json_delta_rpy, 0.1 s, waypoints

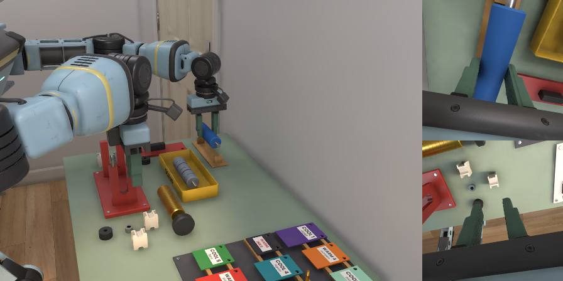R 486 -189 972, 0 0 -100, 27 -96 0, 29. L 669 251 872, 1 0 -100, -96 -27 -1, 35. Base. Camera 564 -938 1381, 9 91 -41, 100 -10 0

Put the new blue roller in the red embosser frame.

{"right": {"position": {"x": -0.4, "y": -0.6, "z": -0.5}, "rotation": {"roll": 0.0, "pitch": -0.3, "yaw": -0.1}}, "left": {"position": {"x": -47.7, "y": -38.2, "z": 41.2}, "rotation": {"roll": 0.2, "pitch": 0.5, "yaw": -0.2}, "grip": 0.27}, "base": {"forward": -0.3, "left": 0.1, "turn_left": 0.0}}
